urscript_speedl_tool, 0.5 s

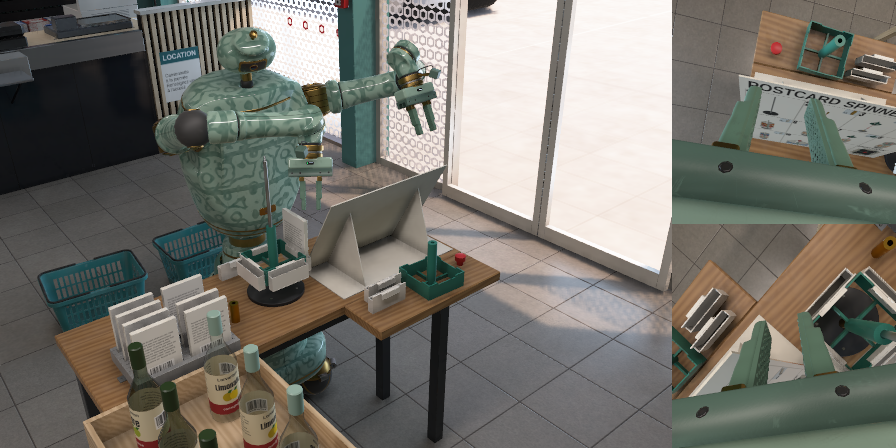R -88 738 1547, -1 91 -41, -100 -2 -2, 26. L 231 631 1799, 28 89 -37, -80 0 -60, 40. Base. Camera 1772, -2 46 89, 100 3 0

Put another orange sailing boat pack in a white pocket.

speedl(in_tool([0.210, 0.166, 0.120, -0.20, 0.02, 0.45]), a=5) # right
rq_move(195) # right
speedl(in_tool([0.000, 0.000, 0.000, 0.00, 0.00, 0.00]), a=5) # left
rq_move(161) # left
set_base([0.000, 0.000, 0.000])
